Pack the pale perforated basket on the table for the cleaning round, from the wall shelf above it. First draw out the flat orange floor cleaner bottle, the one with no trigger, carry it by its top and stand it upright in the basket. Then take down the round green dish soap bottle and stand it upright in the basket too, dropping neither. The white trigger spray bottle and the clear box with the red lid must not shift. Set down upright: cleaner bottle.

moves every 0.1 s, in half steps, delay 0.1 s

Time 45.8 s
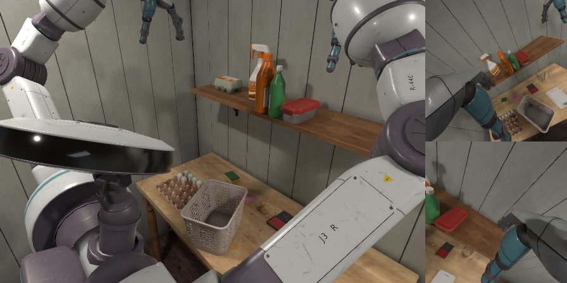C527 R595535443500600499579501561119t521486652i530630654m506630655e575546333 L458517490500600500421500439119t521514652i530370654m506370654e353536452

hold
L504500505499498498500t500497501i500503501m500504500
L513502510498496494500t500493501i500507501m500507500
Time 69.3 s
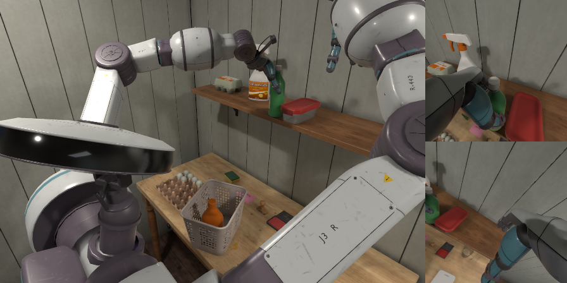C527 R595535444500600499579501561119t521486652i530630654m506630655e575546333 L567570517552585489478500402052t521479653i529408654m505405654e420537475

L474474495
L458478491
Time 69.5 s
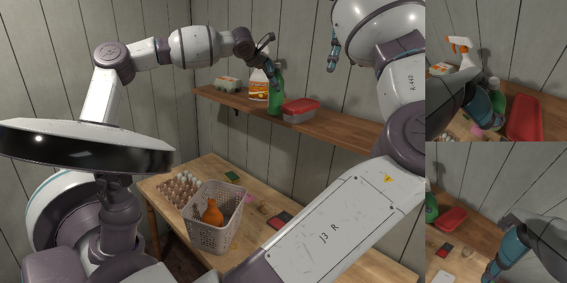C527 R595535444500600499579501561119t521486652i530630654m506630655e575546333 L566568517552585489478500402052t521479653i529408654m505405654e419536475

L443488489
L432494482
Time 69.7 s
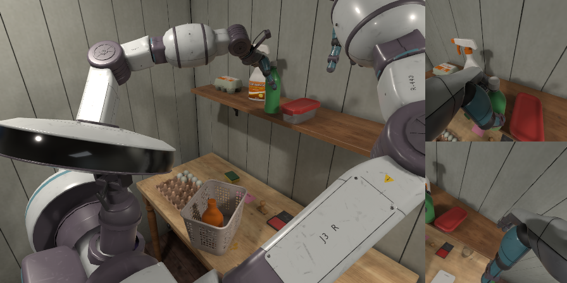C527 R595535443499600499579501561119t521486652i530630654m506630655e575546333 L561565516552585489478501402052t521479653i529408654m505405654e414536475

L431498474
L439498471
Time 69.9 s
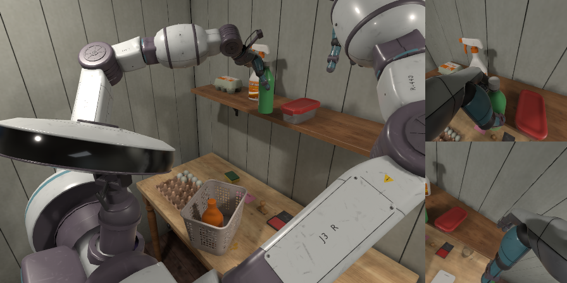C527 R595535443499600499579501561119t521486652i530630654m506630655e575546333 L553565514552584489478501402052t521479653i529408654m505405654e407537475

L449498471e451512501
L459506474e458516504
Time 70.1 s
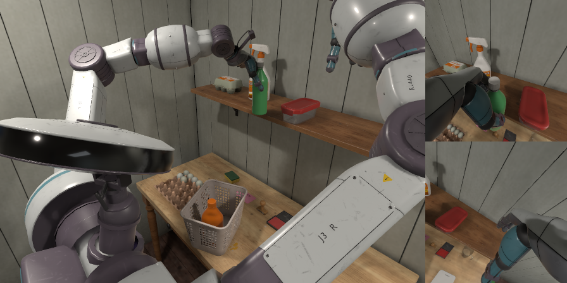C527 R595535444500600499579501561119t521486652i530630654m506630655e575546333 L547565511553584489479501402052t521479653i529408654m505405654e400538475

L465518478
L463536483498502501500
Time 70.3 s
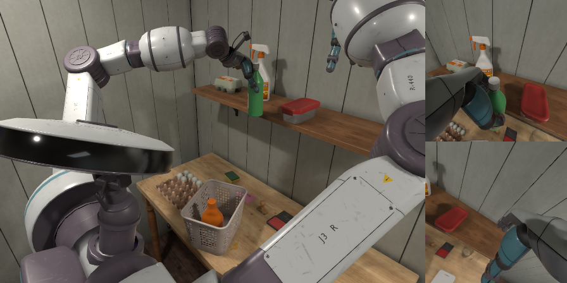C527 R595535443500600499579501561119t521486652i530630654m506630655e575546333 L542566508552584489479501402052t521479653i529408654m505405654e395539475

L460556486499504503500
L458574491499504503500
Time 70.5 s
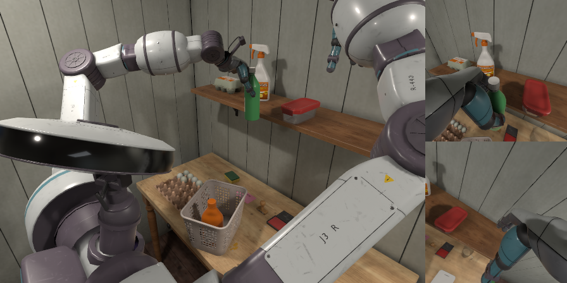C527 R595535443499600499579501561119t521486652i530630654m506630655e575546333 L539571506552585489478500402052t521479653i529408654m505405654e391542476

L458586493498506501500
L462600496498506501500
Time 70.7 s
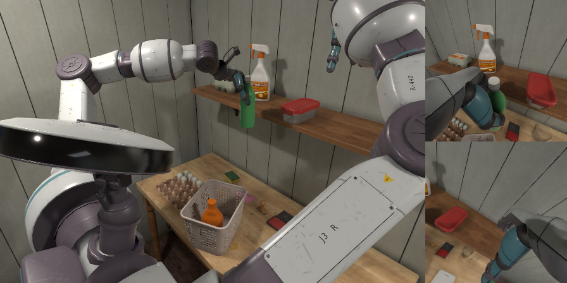C527 R595535443499600499579501561119t521486652i530630654m506630655e575546333 L535577506552585488477501403052t521479653i529408654m505405654e386546477

L465604499500506500500e457568522
L466604501500506500500e459572521
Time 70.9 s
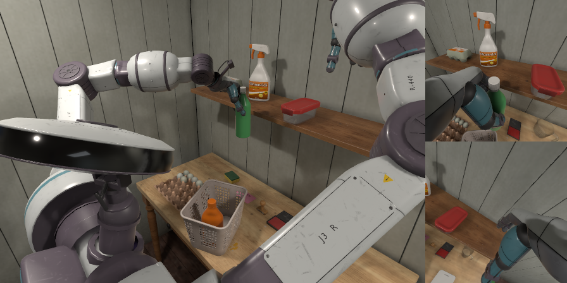C527 R595535443500600499579501561119t521486652i530630654m506630655e575546333 L530591505551585487474500403052t521479653i529408654m505405654e381552479

L466606501498506501500
L468606500498506501500
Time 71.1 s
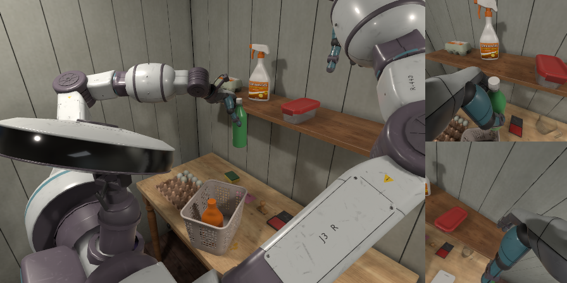C527 R595535443500600499579501561119t521486652i530630654m506630655e575546333 L527600505551585486473501404052t521479653i529408654m505405654e376560482

L468606500498506501500
L468604500500506500500
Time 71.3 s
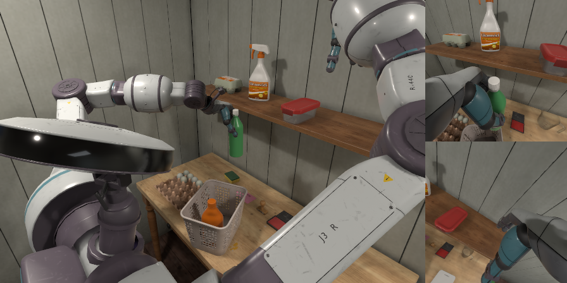C527 R595535444500600499579501561119t521486652i530630654m506630655e575546333 L523614505550585484470500405052t521479653i529408654m505405654e372567483

L466606501500506500500
L466606501500506500500
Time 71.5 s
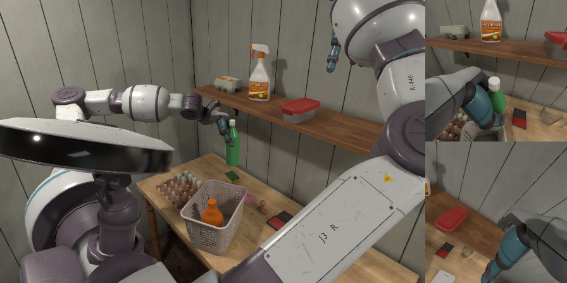C527 R595535443500600499579501561119t521486652i530630654m506630655e575546333 L520626506550585483468500405052t521479653i529408654m505405654e369574484

L468604500498506501500e468570502
L470596501498504501500e472564501
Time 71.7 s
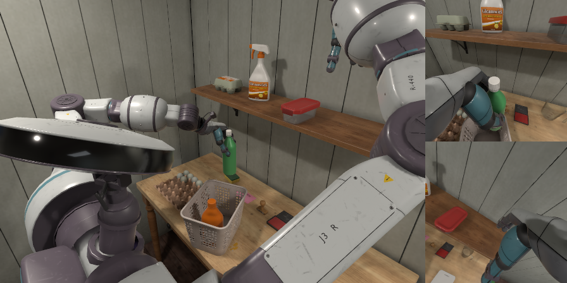C527 R595535443500600499579501561119t521486652i530630654m506630655e575546333 L516638506550585482466500406052t521479653i529408654m505405654e365581484

L472586501500504500500e475552497
L478570500502504499500
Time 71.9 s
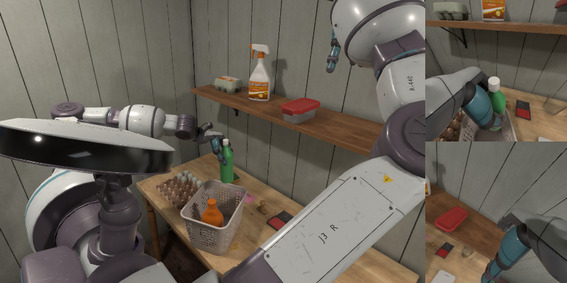C527 R595536444500600499579501561119t521486652i530630654m506630655e576546333 L514646506549585481465499406052t521479653i529408654m505405654e362589485

L480558499500504500500
L487540499
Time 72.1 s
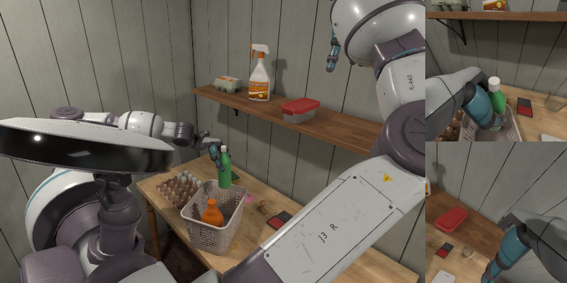C527 R595535444500600499579501561119t521486652i530630654m506630655e575546333 L511654506549585481463500407052t521479653i529408654m505405654e360593484

L492526501
L496512500
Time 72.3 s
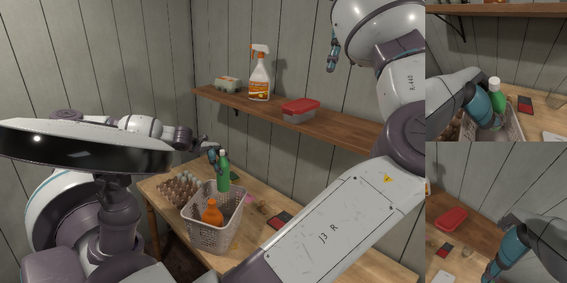C527 R595535443500600499579501561119t521486652i530630654m506630655e575546333 L509660506549585480462500407052t521479653i529408654m505405654e359595484

hold
L500498500
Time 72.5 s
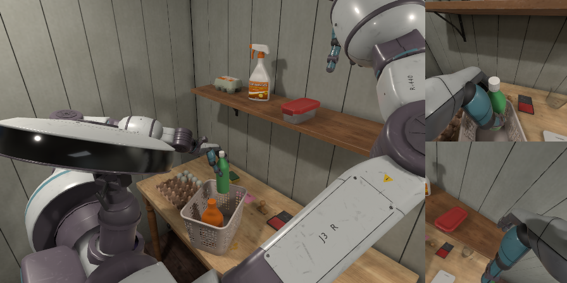C527 R595535444500600499579501561119t521486652i530630654m506630655e575546333 L509661506549585480462500407052t521479653i529408654m505405654e358596484

L500498500
hold
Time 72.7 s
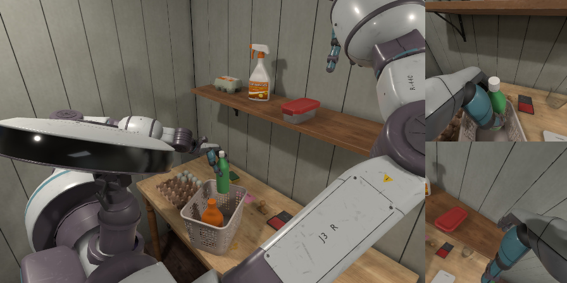C527 R595535444500600499579501561119t521486652i530630654m506630655e575546333 L509661506549585480462500407052t521479653i529408654m505405654e358596484

hold
L500496500
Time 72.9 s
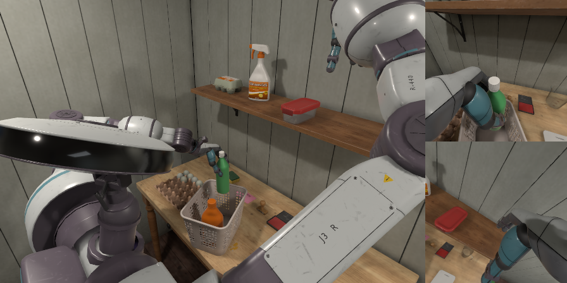C527 R595535443500600499579501561119t521486652i530630654m506630655e575546333 L509661506549585480462500407052t521479653i529408654m505405654e358596484

hold
hold
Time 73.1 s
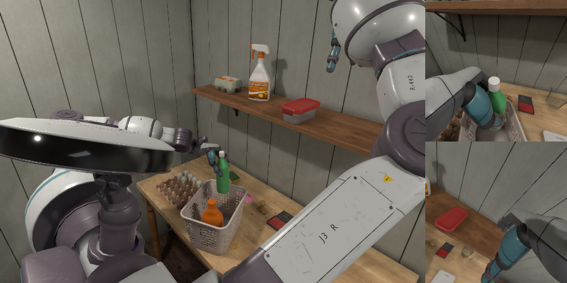C527 R595535444500600499579501561119t521486652i530630654m506630655e575546333 L509661506549585480462500407052t521479653i529408654m505405654e358596484

hold
L497508499
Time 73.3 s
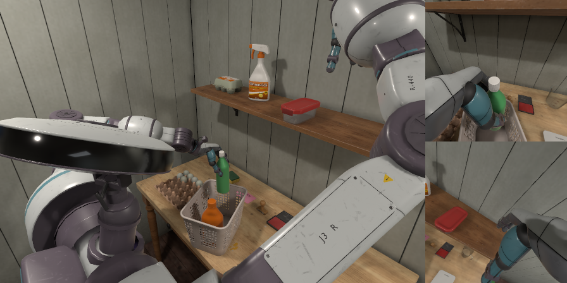C527 R595535443500600499579501561119t521486652i530630654m506630655e575546333 L509661506549585480462500407052t521479653i529408654m505405654e358596484

L497522499
L499540498
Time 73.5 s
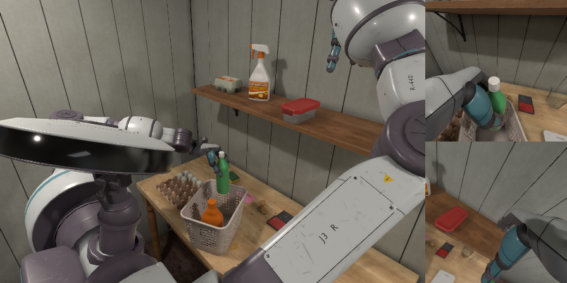C527 R595535443500600499579501561119t521486652i530630654m506630655e575546333 L509662506549585480462500407052t521479653i529408654m505405654e358596484

L500554500
L497572499
